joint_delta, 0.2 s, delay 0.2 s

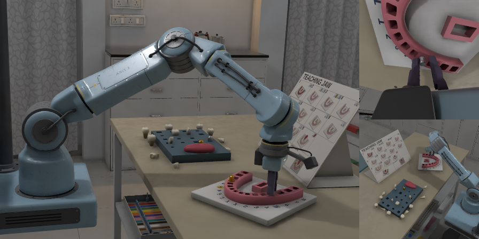R joints 3 56 -52 81 24 77 134, 577 -301 56, 0 0 -100, 60 80 0, 20. Torso joints 523. Base. Camera 41 -1372 494, 26 94 -23, 96 -26 3

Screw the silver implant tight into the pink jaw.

R568457645479392443087500 B500500500
